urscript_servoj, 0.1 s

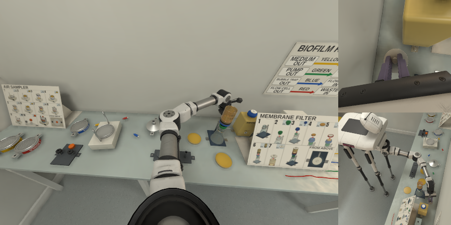R joints -11 81 85 69 94 62 13, 857 -360 89, 18 -47 -86, -94 -35 0, 15. Torso joints 630. Base. Camera 253 7 647, 74 6 -67, 8 -100 0
servoj([-0.1879, 1.4163, 1.4803, 1.2100, 1.6383, 1.0838, 0.2260])
rq_move(221)
set_torso([0.630])
set_base([0.000, 0.000, 0.0000])

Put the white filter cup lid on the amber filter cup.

servoj([-0.2212, 1.4998, 1.4640, 1.3133, 1.6560, 1.1375, 0.0356])
rq_move(233)
